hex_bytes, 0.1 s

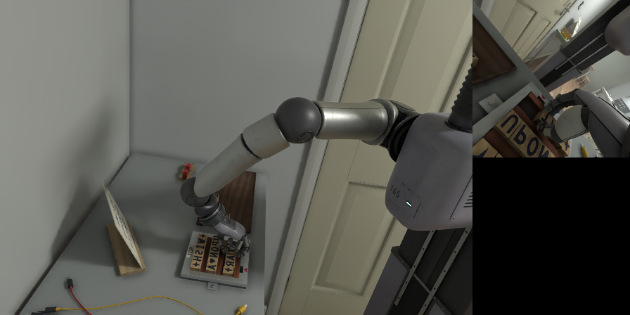R 80 664 719, 6 100 0, 100 -6 -8, 21, tips 14 24 104, 20 57 106, 5 57 106, -9 36 47. Base. Camera 1495, 7 48 88, 99 -14 0

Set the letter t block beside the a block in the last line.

8018047FE800800800B237FD7E8801802814804801813804800800800800800800
